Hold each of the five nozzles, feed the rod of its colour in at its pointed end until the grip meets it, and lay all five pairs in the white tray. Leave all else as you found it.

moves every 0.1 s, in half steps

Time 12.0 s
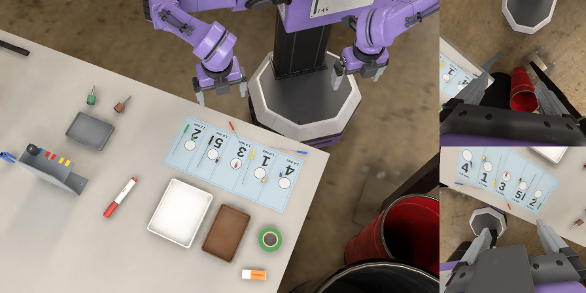C568 R483739374500600500402500479094e443723437 L568747387500600500598500521094e638696434

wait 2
R497502496498498502500
R494504491495494505500
R491508483491490508500
R485510474486484511500
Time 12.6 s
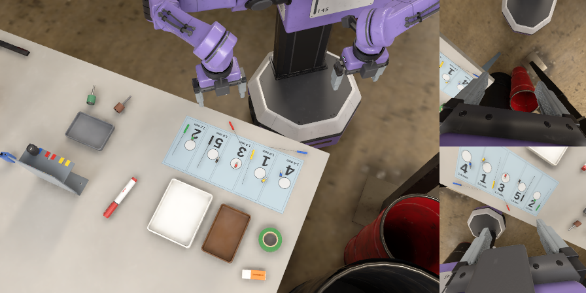C568 R482739373498600498403498477094e443723437 L568747387500600500598500521094e638696434

R481512465483478516500
R477514455477472521500
R473514446474466525500
R474514436469462530500
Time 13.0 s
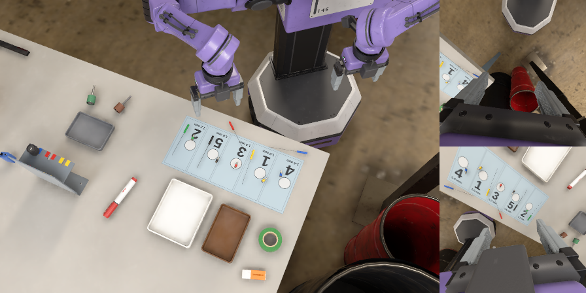C568 R480741368492599489406488467094e443724437 L568747387500600500598500521094e638696434

R474510428466456535500
R476504419460450538500
R481496412459444542500
R489488409456438547500
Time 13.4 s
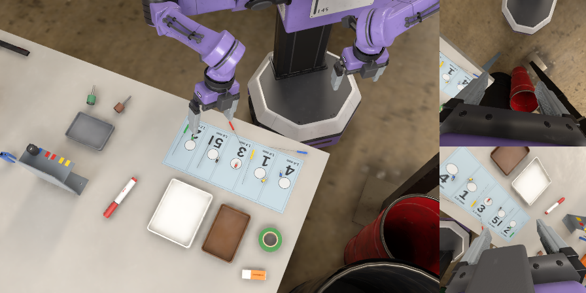C568 R475743356478591466423462449094e442726437 L568747387500600500598500521094e638696434

R500478404453434554500
R512470404450428558500
R529458405446424561500
R548448409445420565500
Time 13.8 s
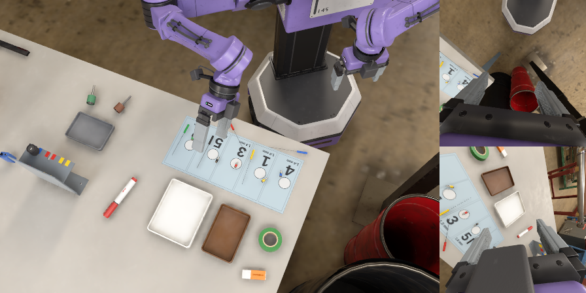C568 R476739341472572437458431440094e442729437 L568747387500600500598500521094e638696434

R570438417442416570500
R591432432439414575500
R612426446436414579500
R624418458433414586500
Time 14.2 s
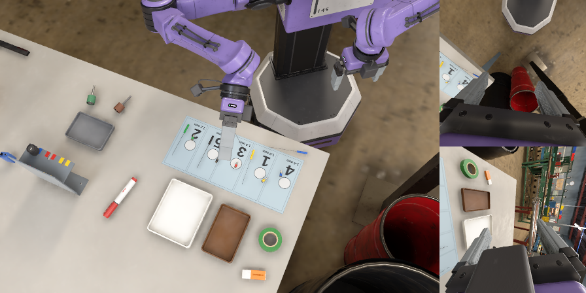C568 R487730330484540410512410458094e441733438 L568747387500600500598500521094e638696434

R633410462431416597500
R638408457428420612500e508494480
R648412452424426626500e519476462
R659428449420430635500e530466445
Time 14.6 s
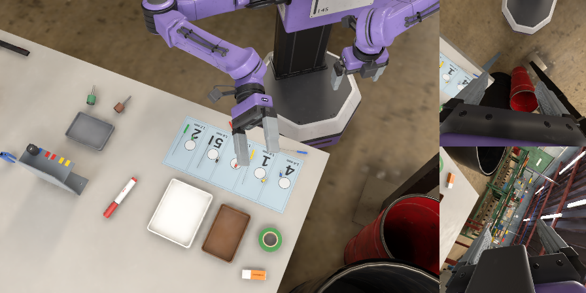C568 R506716323513505401567426505094e442732436 L568747387500600500598500521094e638696434

R676452460416430638500e539464436
R688478483418426634500e543466435
R688500513422424623500
R679518541430420611500
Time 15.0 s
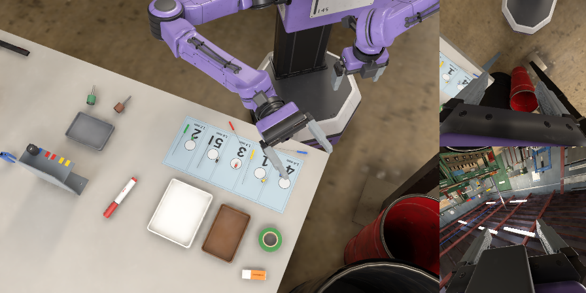C568 R533710318552488415585495553094e448726426 L568748387500600500598500521094e638696434

R659536565437420599500
R635556578447420594500e531490461
R608576585452422593500e530494464
R578598581459426593500e528496466
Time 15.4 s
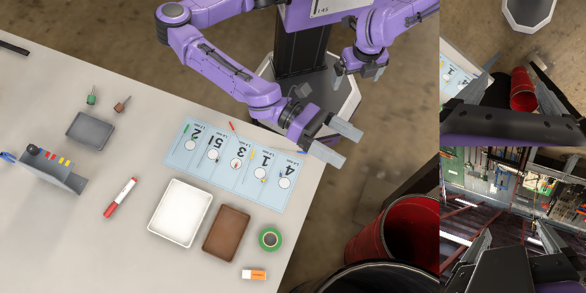C568 R555716328584501446546550573094e453724420 L568747387500600500598500521094e638696434

R551614574463430595500e529496468
R523624565467434594500e529498468
R496628554471438593500e529498470
R473626540475444592500e527500472
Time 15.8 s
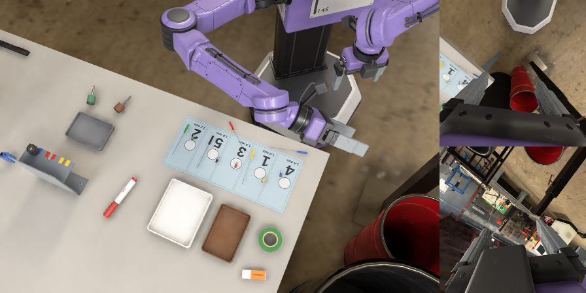C568 R562734339589537474490573568094e457724415 L568747387500600500598500521094e638696434

R450620528476450590500e529496472
R436610516478454588500e528498474
R422598507482460585500e528498474
R414586496483464583500e526502477
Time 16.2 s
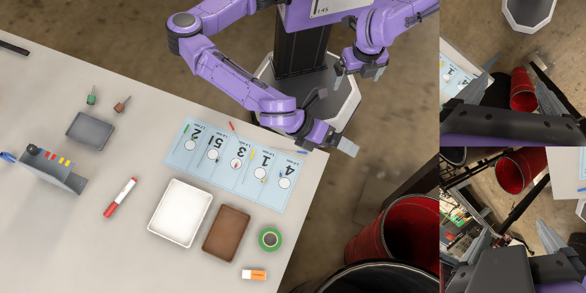C568 R554751342569571488442564551094e461724411 L568747387500600500598500521094e638696434

R408572489484468578500e525500479
R406558485488472574500e525502479
R407544481488476567500e521502482
R411534480490480563500e521504482
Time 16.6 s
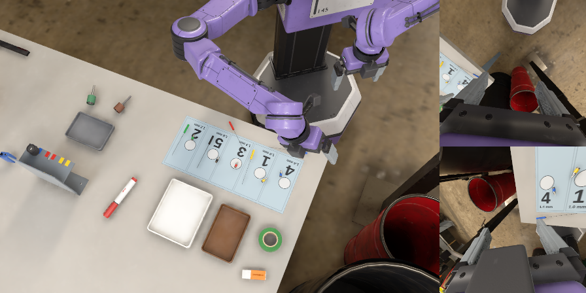C568 R540761341538592491415539535094e464724408 L568747387500600500598500521094e638696434

R419522479490482557500e519502484
R427516479491484551500e516504487
R435508482494488544500e516502487
R444504482495490538500e514500489
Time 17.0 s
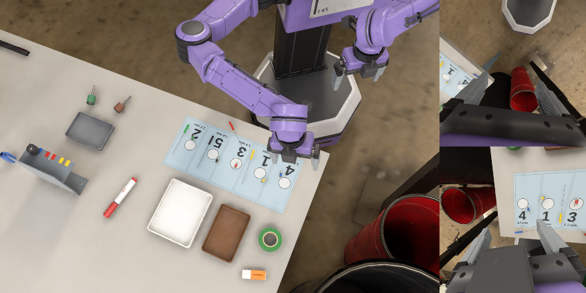C568 R528764338513598488405516526094e466725406 L568747387500600500598500521094e638696434

R455502486496492531500e511500492
R465500488496494523500e507502495
R476498492497496517500
hold
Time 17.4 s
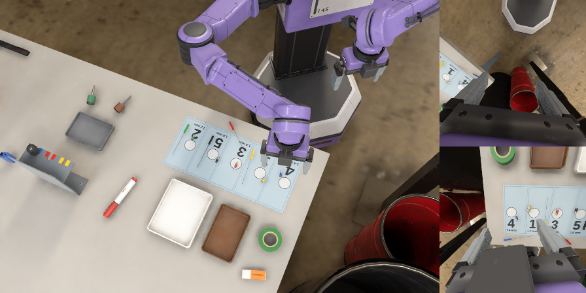C568 R522765336499599487402502522094e468725405 L568748387500600500598500521094e638696434

R494498499
hold
hold
R500506500500500500460 L498502498502498500460
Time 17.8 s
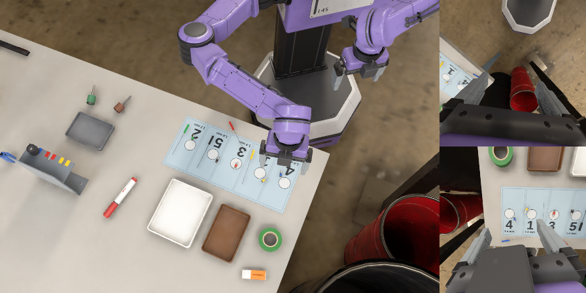C568 R521765336497599486402500521094e468725405 L568747387500600500598500521094e638696434

R500538500500500500460 L488514488509484502460
R500576500500500500460 L475530474517468505460
R498604500500500500468e487542498 L462542460524452510467
R498608500e487544498 L455550454529446511500
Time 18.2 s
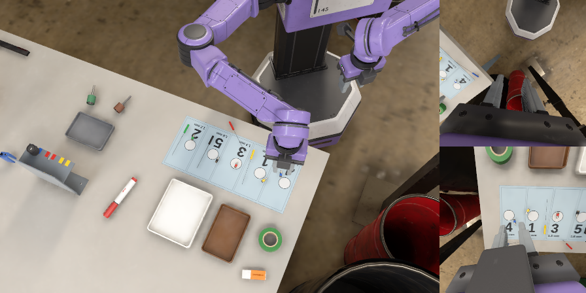C568 R521770336497599486402500521025e467728405 L566750385498600504595500530038e634700431

R500580500500500500500e493534497 L452552452529442515500
R500546502 L452550452528442517500
L452550452526442519500
L450550451525442522500
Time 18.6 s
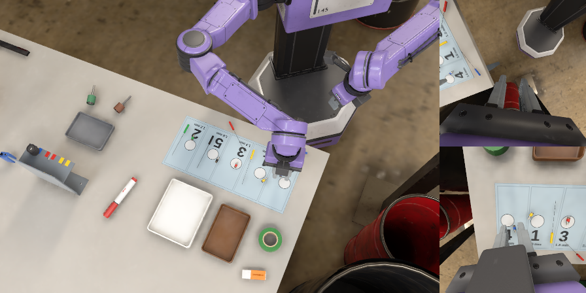C568 R521783336497599486402500521022e466732405 L558758377486597519580500560028e626709424

L449550447523442522500
L447550447521442525500
L449552447519442527500
L451552446517442527500
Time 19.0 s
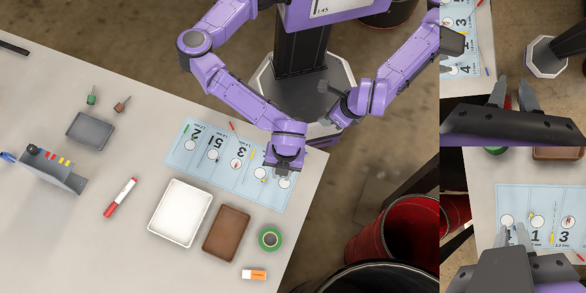C568 R521783336497599486402500521022e466732405 L550766369469592524559499581028e622720420

L454556450514442530500
L459560455512442530500
L469560465510448529500
L482554479507454525500
